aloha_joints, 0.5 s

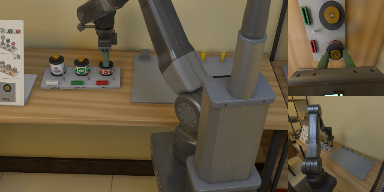R joints -33 48 78 0 53 -52, 559 241 68, 0 0 -100, 100 -10 0, 39. Torso joints 442. Base. Camera -807 298 975, 77 -12 -62, -14 -99 1
[-0.569, 0.843, 1.362, -0.003, 0.933, -0.901, 0.36, 0.442, 0.000, 0.000, 0.000]

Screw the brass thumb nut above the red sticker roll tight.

[-0.569, 0.842, 1.364, -0.003, 0.932, -1.674, 0.00, 0.442, 0.000, 0.000, -0.001]
